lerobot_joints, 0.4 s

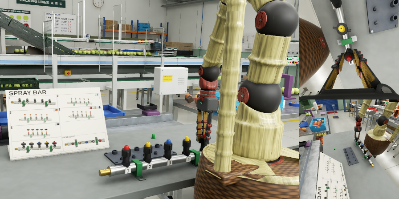R joints 12 -10 38 126 0 25 89, 343 -63 958, 0 0 -100, 98 -19 0, 32. Torso joints 263. Base. Camera -601 763 1337, 85 -50 -18, -50 -87 4
{"j1.pos": 11.7, "j2.pos": -10.0, "j3.pos": 38.4, "j4.pos": 126.3, "j5.pos": 0.1, "j6.pos": 25.4, "j7.pos": 89.4, "grip.pos": 24, "t1.pos": 263.5, "forward.pos": 0.0, "left.pos": 0.0, "turn_left.pos": 0.0}

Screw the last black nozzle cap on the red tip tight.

{"j1.pos": 11.7, "j2.pos": -10.1, "j3.pos": 38.3, "j4.pos": 126.3, "j5.pos": 0.1, "j6.pos": 25.6, "j7.pos": 107.1, "grip.pos": 0, "t1.pos": 263.5, "forward.pos": 0.2, "left.pos": 0.0, "turn_left.pos": 0.0}
